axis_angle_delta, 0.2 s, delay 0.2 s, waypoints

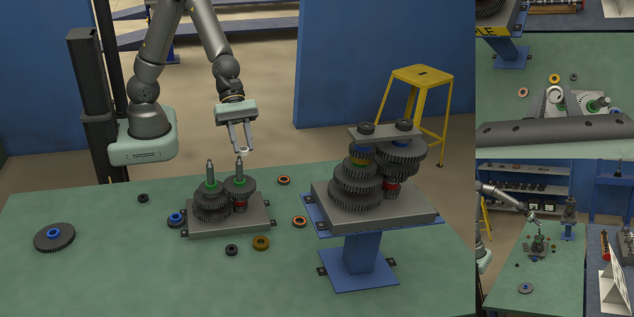R 317 -472 239, 8 -70 -71, -99 -12 0, 28. Base. Camera 170 -1362 797, 12 83 -55, 99 -16 -2

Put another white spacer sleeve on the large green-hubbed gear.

position: -1.1 -0.1 -0.1; rotation: -0.03 0.07 -1.00 0.5; gripper: 0.0
base: 0.0 0.0 0.0
